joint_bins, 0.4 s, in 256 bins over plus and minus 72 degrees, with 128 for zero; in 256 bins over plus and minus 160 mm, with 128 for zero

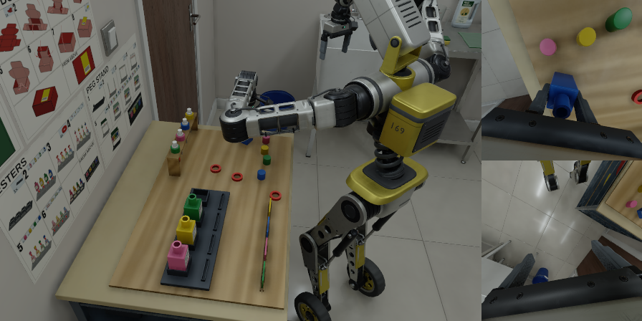R joints 132 32 -109 103 -55 88 -115, 389 -109 295, 0 0 -100, 0 100 0, 110. L joints 69 61 -75 109 79 -90 68, 416 279 67, 0 0 -100, -37 93 0, 44. Torso joints 439. Base. Camera -541 986 899, 62 -45 -64, -57 -82 2

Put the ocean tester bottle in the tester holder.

128 128 128 128 128 128 128 255 128 150 132 138 135 128 98 79 128 128 128 128
